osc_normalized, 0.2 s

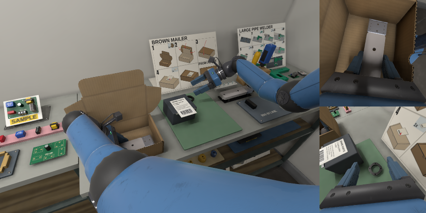R 615 -349 91, 53 63 -58, 77 -64 0, 76. L 586 97 23, -19 -52 -83, -94 34 0, 52. Base. Camera 215 248 566, 56 -50 -66, -66 -75 1

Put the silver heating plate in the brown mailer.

[0.000, 0.000, 0.000, 0.000, 0.000, 0.000, -0.62, -0.002, -0.002, -0.005, 0.004, -0.002, 0.000, -0.44, 0.000, 0.000, 0.000]
